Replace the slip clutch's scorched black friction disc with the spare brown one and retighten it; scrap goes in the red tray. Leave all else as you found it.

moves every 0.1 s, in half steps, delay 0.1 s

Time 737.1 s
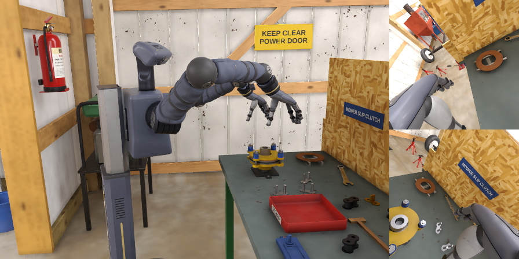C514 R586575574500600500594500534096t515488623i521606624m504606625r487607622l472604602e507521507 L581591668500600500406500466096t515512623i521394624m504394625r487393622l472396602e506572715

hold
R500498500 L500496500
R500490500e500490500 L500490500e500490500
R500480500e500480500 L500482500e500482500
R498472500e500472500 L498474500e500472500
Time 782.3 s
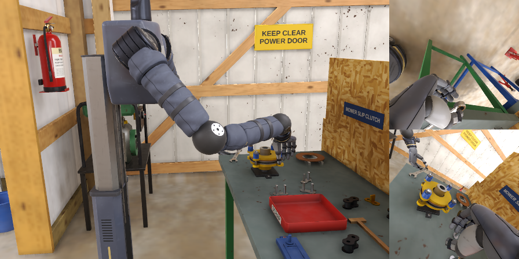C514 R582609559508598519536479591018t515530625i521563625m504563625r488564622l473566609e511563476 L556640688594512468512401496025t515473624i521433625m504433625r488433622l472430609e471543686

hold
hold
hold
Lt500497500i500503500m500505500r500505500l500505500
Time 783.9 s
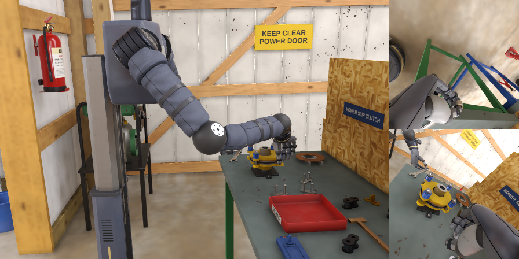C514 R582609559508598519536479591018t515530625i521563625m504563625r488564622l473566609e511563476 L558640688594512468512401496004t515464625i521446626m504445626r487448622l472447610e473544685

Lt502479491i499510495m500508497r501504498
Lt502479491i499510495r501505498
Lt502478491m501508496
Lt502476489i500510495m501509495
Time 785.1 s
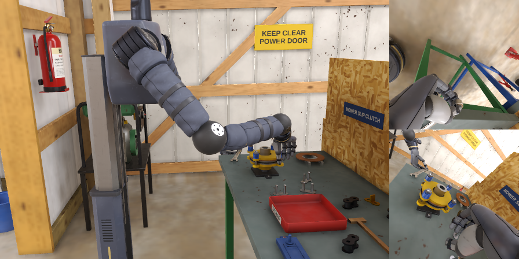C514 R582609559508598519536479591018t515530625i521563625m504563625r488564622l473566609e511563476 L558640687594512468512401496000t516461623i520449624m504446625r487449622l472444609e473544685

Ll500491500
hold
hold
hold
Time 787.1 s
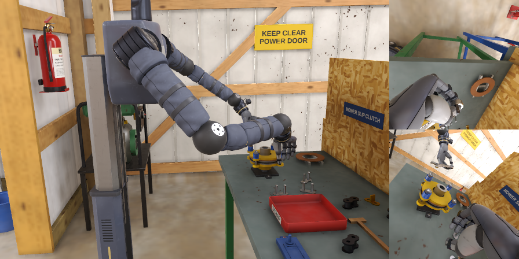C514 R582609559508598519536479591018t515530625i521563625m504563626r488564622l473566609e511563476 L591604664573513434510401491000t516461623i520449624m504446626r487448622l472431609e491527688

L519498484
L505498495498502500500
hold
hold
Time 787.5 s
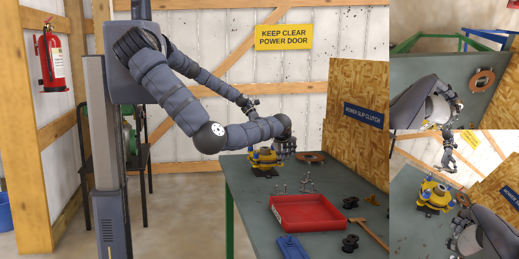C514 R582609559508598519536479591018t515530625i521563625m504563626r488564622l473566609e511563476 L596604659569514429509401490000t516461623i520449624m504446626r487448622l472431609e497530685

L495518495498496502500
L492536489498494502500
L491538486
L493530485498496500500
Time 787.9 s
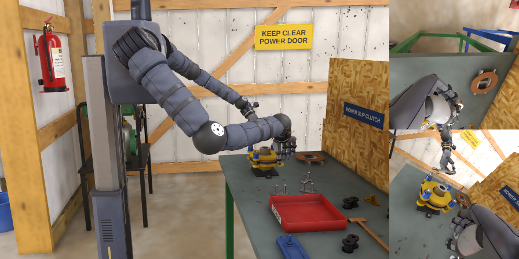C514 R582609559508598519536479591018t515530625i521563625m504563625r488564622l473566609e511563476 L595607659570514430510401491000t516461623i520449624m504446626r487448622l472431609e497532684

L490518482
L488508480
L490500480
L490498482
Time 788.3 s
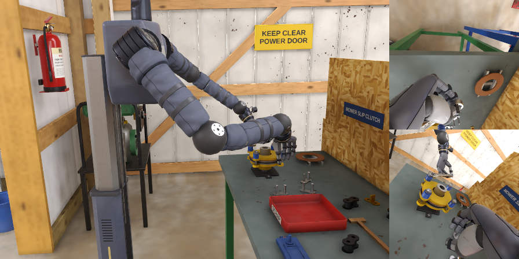C514 R582609559508598519536479591018t515530625i521563625m504563625r488564622l473566609e511563476 L593613654571513431510401492000t516461623i520449624m504446626r487448622l472431609e496534683

L494498489
hold
L500500498
hold
hold
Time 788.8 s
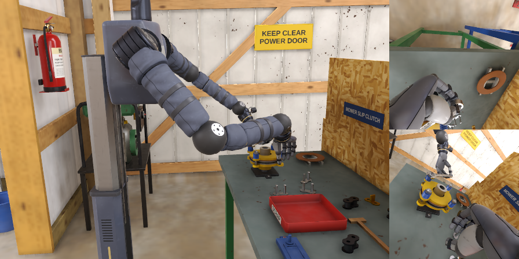C514 R582609559508598519536479591018t515530625i521563625m504563626r488564622l473566609e511563476 L592613652571513431510401492000t516461623i520449624m504446626r487448622l472431609e495534684

hold
L487498507500492500500
L473498516500480500500
L458498523498472500500
L446500526498466500500
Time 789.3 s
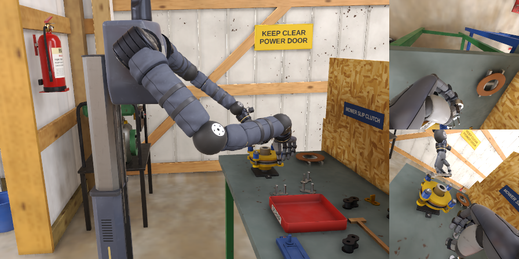C514 R582609559508598519536479591018t515530625i521563625m504563625r488564622l473566609e511563476 L590613653576513436510401492000t516461623i520449624m504446626r487448622l472431609e493532686

L432500528500464502500
L426500528500462502500
L427498521498462500500
R496498501 L430498515498462500500e460482514
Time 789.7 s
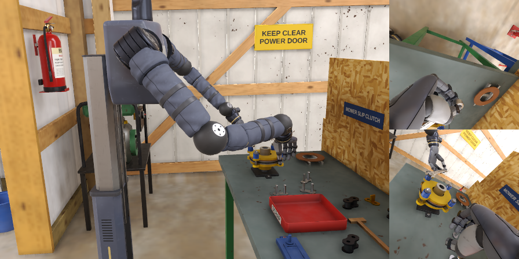C514 R582609559508598519536479591018t515530625i521563625m504563626r488564622l473566609e511563476 L582613658588513455512401494000t516461623i520449624m504446626r487448622l472431609e485525691

L436500507500464500500e469486510
L443500502500466500500e477490507
L455498499498470500500
R500500498 L465500497498478500500
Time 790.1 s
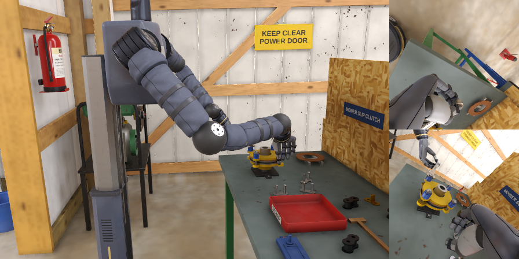C514 R581609559508598519536479591018t515530625i521563625m504563625r488564622l473566609e511563476 L566613662598513484513401498000t516461623i520449624m504445626r487448622l472431609e478522693

L481498498500488500500
L494498499
hold
hold
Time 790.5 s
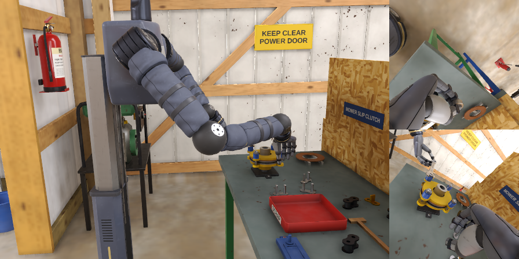C514 R581609559508598519536479591018t515530625i521563625m504563625r488564622l473566609e511563476 L561613663599514495514401500000t516461623i520449624m504445626r487448622l472431609e477522693

L500500500
L500500500
L505500503498504498500
L510498508498508498500
L504498520
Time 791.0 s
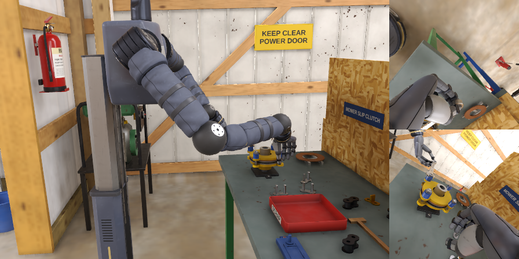C514 R581609559508598519536479591018t515530625i521563625m504563625r488564622l473566609e511563476 L562613663599513492513401500000t516461623i520449624m504445626r487448622l472431609e477522693

L497496527
L493484526
L494474522
L496480511
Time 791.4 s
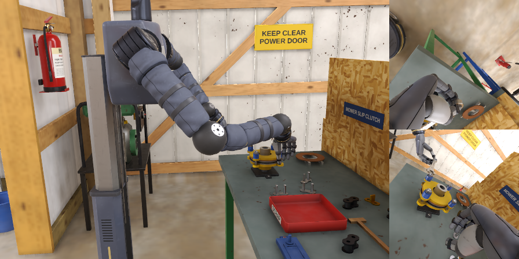C514 R582609559508598519536479591018t515530625i521563625m504563625r488564622l473566609e511563476 L562611668599513491513401500000t516461623i520449624m504445626r487448622l472431609e475519694

hold
hold
hold
L523492491502506500500
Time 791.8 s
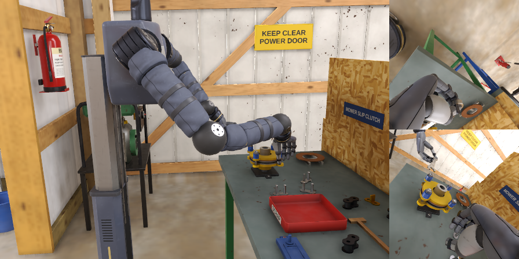C514 R582609559508598519536479591018t515530625i521563625m504563625r488564622l473566609e511563476 L562609669599513491513401500000t516460623i520449624m504445626r487448622l472431609e474516695

L547486482502514498500
L573490470502522498500
L590496463500528500500
L595498458498530500500
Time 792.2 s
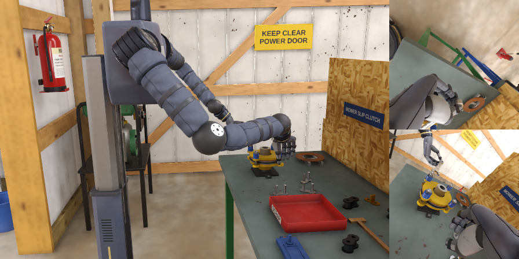C514 R581608559508598519536479591018t515530625i521563625m504563625r488564622l473566609e511563476 L571607665598512482512401497000t516460623i520449624m504445626r487448622l472431609e478519694

L593498456500528500500
L591498455500528500500
L594496452500528500500
L595496447500528500500
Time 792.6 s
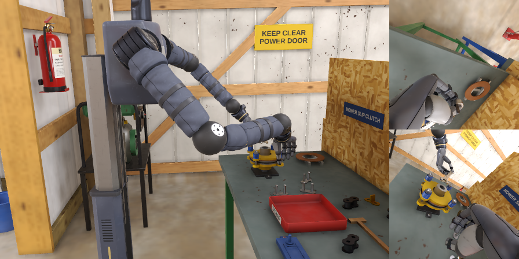C514 R582609559508598519536479591018t515530625i521563625m504563625r488564622l473566609e511563476 L591608655591512461511401495000t516460623i520449624m504445626r487448622l472431609e496522688

L595496445500530500500
R500500500 L592498444500530502500e595502427
L588500443500528502500e589512418
L572506452500522500500e568526423
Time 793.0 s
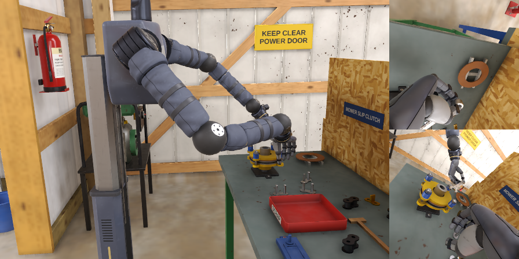C514 R582609559508598519536479591018t515530625i521563625m504563625r488564622l473566609e511563476 L614607641578512439509401492000t516460623i520449624m504445626r487448622l472431609e517522675

L548516465500514500500
L525514483500508500500
hold
hold
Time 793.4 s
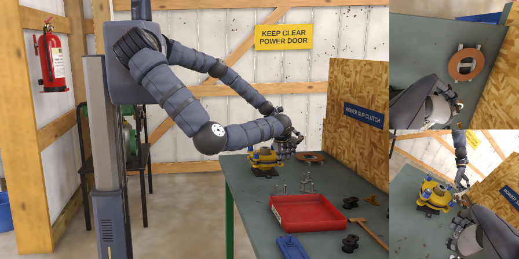C514 R582609559508598519536479591018t515530625i521563625m504563626r488564622l473566609e511563476 L623610634571512431508401491000t516460623i520449624m504445626r487448622l472431609e528528661

hold
L500498500
hold
hold
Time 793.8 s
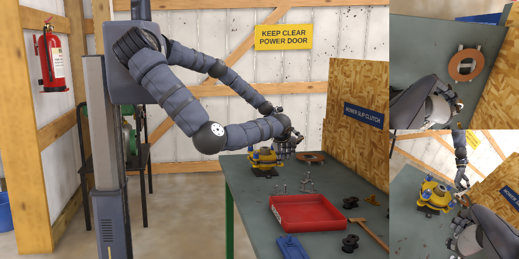C514 R582609559508598519536479591018t515530625i521563625m504563625r488564622l473566609e511563476 L623610634572512431508401491000t516460623i520449624m504445626r487448622l472431609e528528661

L500498498
hold
L500498500498500502500
hold
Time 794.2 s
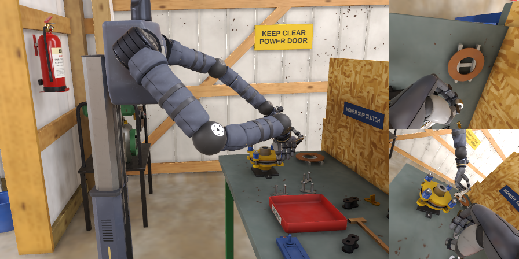C514 R582609559508598519536479591018t515530625i521563625m504563626r488564622l473566609e511563476 L623610634572512431508401491000t516460623i520449624m504445626r487448622l472431609e528528660

hold
L494512491
L490522484498502502500
L490516480
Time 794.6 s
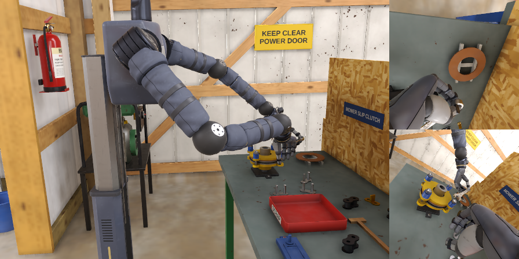C514 R582609559508598519536479591018t515530625i521563625m504563625r488564622l473566609e511563476 L623611632571513431509401491000t516460623i520449624m504445626r487448622l472431609e528528660

L492504479
L489500478
L490498480
L494498489
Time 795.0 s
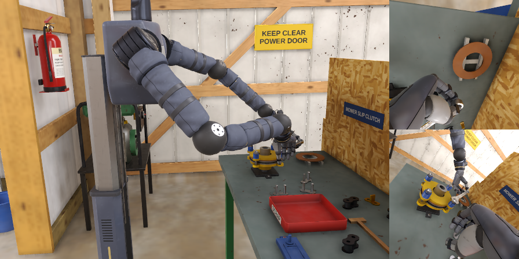C514 R582609559508598519536479591018t515530625i521563625m504563625r488564622l473566609e511563476 L621613628571513431510401491000t516460623i520449624m504445626r487448622l472431609e528529660

hold
hold
L485500507498490502500
L471500516498480500500
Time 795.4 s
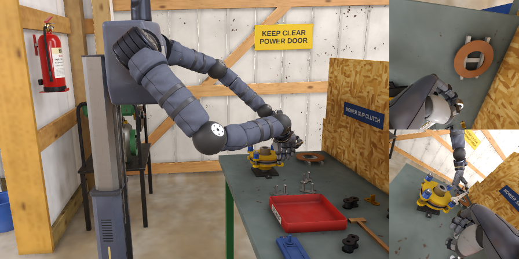C514 R582609559508598519536479591018t515530625i521563625m504563626r488564622l473566609e511563476 L620613627571513431510401491000t516460623i520449624m504445626r487448622l472431609e528529660

L458498523498470500500
L446500526500466500500
L432500528500464500500
L426500526498462500500
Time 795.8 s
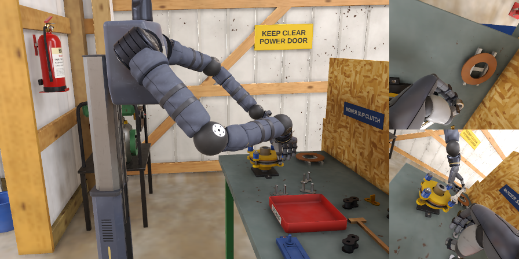C514 R582609559507598519536479591018t515530625i521563625m504563626r488564622l473566609e511563476 L613613632585513449511401494000t516461623i520449624m504445626r487448622l472431609e521526670

L424500520498462500500
L430498515498464500500
L444498506498470500500
L462500502500476500500
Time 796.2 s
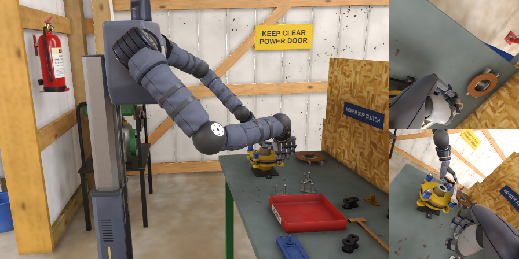C514 R581609559508598519536479591018t515530625i521563625m504563625r488564622l473566609e511563476 L599613637596513474513401498000t516461623i520449624m504445626r487448622l472431609e508529679

L482500500
L496500499498496500500
hold
hold
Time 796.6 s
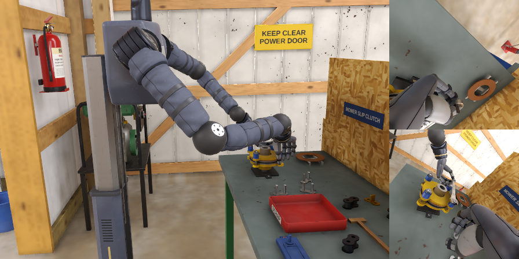C514 R582609559508598519536479591018t515530625i521563625m504563625r488564622l473566609e511563476 L595613638598513482513401499000t516460623i520449624m504445626r487448622l472431609e505531681

hold
hold
L498500498
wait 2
L504498501500504500500
L509498504500508500500
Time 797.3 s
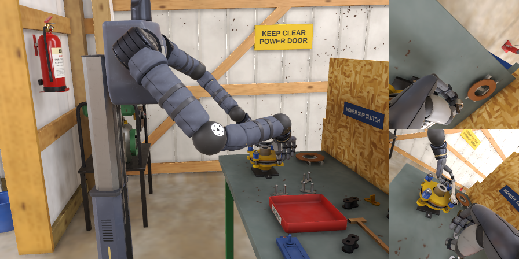C514 R582609559508598519536479591018t515530625i521563625m504563625r488564622l473566609e511563476 L595613638597513482513401499000t516460623i520449624m504445626r487448622l472431609e505531681

L508498517
L500496529
L496484531
L497472523
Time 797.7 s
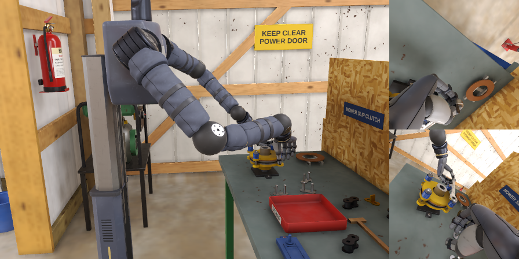C514 R582609559508598519536479591018t515530625i521563625m504563625r488564622l473566609e511563476 L597612641597513478513401498000t516461623i520449624m504445626r487447622l472431609e504530681

L496480519
L495492513
L495498503
L500498500
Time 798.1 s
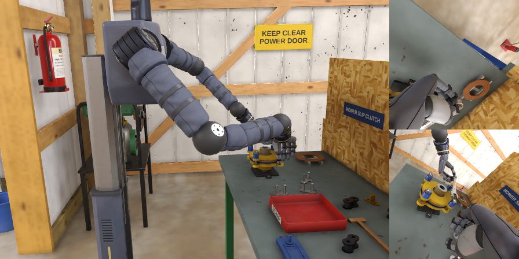C514 R582609559508598519536479591018t515530625i521563625m504563626r488564622l473566609e511563476 L596609644597513479513401498000t516460623i520449624m504445626r487447622l472431609e503526683

L500498500
L488490509498494500500
L470484525496486503500
L453488540496476503500
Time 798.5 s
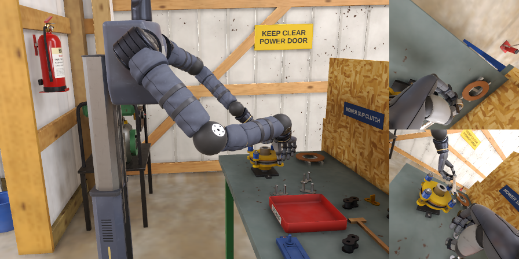C514 R582609559508598519536479591018t515530625i521563625m504563626r488564622l473566609e511563476 L594608646597513482514401499000t516460623i520449624m504445626r487447622l472431609e501526684

L439496550498470500500
L433500553500466500500
L435498550500466500500
L438498544500466498500
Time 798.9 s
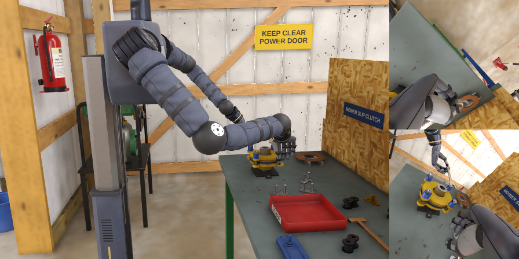C514 R581609559508598519536479591018t515530625i521563625m504563625r488564622l473566609e511563476 L581607658599515505514401503000t516460623i520449624m504445626r487447622l472431609e492524689

L441500539500468498500
L453508530498476500500
L471516518498484500500
L486512509500492500500
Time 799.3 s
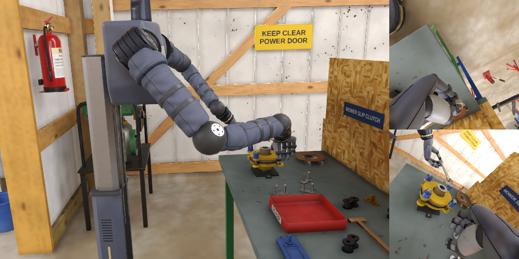C514 R581609559508598519536479591018t515530625i521563625m504563625r488564622l473566609e511563476 L570608666596514523513401506000t516460623i520449624m504445626r487447622l472431609e486522691

hold
hold
L500500498
L500502498
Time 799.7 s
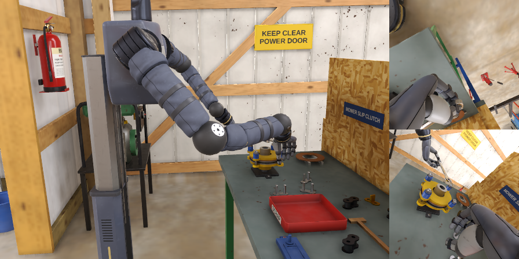C514 R582609559508598519536479591018t515530625i521563625m504563625r488564622l473566609e511563476 L569609667595514527513401506000t516460623i520449624m504445626r487447622l472431609e486523691

L505510493
L509518486500498498500
L512516481
L512506481
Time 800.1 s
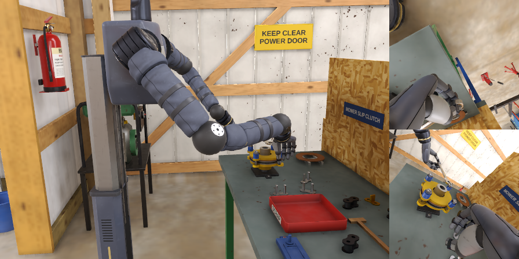C514 R581609559508598519536479591018t515530625i521563625m504563626r488564622l473566609e511563476 L570612665595514527512401506000t516460623i520449624m504445626r487447622l472431609e488525690

L512500479
L510498481
L506498489
hold
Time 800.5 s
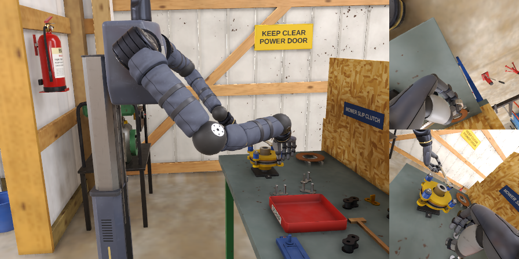C514 R581609559508598519536479591018t515530625i521563625m504563626r488564622l473566609e511563476 L572612661595513528512401506000t516460623i520449624m504445626r487447622l472431609e491528688

hold
L486500491498492500500
L472498483498480500500
L462498473500472500500
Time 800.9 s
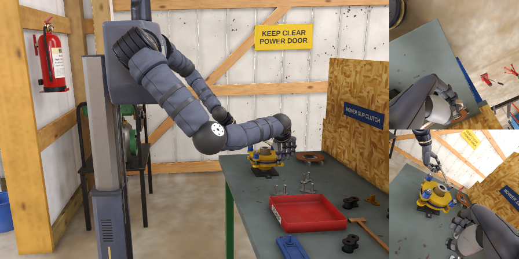C514 R582609559508598519536479591018t515530625i521563625m504563625r488564622l473566609e511563476 L571612660594514532512401507000t516460623i520449624m504445626r487447622l472431609e491529688

L449502464500466500500
L442500455498464498500
L440498449498464498500
L445498444498462500500
